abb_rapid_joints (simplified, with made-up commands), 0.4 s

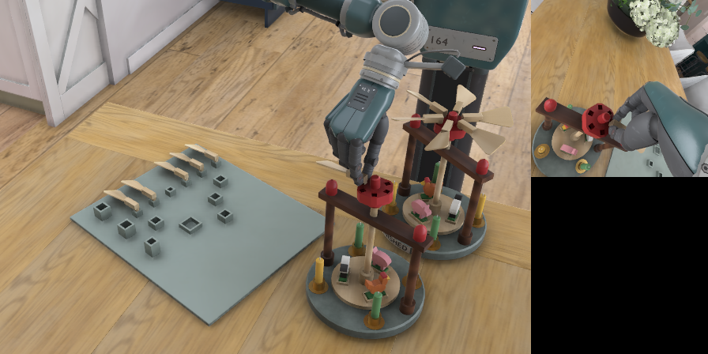R joints 109 34 -100 114 -112 87 -78, 533 -44 248, 3 7 -100, 94 -35 0, 0, tips 16 36 124, 17 57 126, 7 45 62, -10 43 56, -22 41 51. Torso joints 639. Base. Camera 1322 144 869, -72 -32 -62, -40 92 0
MoveAbsJ [109.5,34.3,-100.3,114.3,-112.4,86.8,-77.5], v10, fine, tool0;
g_MoveTo 0.0;
Set_thumb [16.5,36.0,123.8];
Set_index [17.3,56.5,125.7];
Set_middle [6.6,44.7,62.4];
Set_ring [-9.9,42.9,55.7];
Set_little [-22.0,41.5,50.8];
Set_torso [639.5];
Set_base [0.0,0.0,0.0];

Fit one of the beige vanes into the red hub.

MoveAbsJ [109.7,34.2,-100.2,114.3,-111.9,87.1,-77.7], v10, fine, tool0;
g_MoveTo 2.2;
Set_thumb [16.4,34.6,123.9];
Set_index [16.9,58.5,125.8];
Set_middle [6.6,44.7,62.3];
Set_ring [-9.9,43.0,55.4];
Set_little [-21.3,40.6,51.7];
Set_base [-0.1,-0.1,0.0];
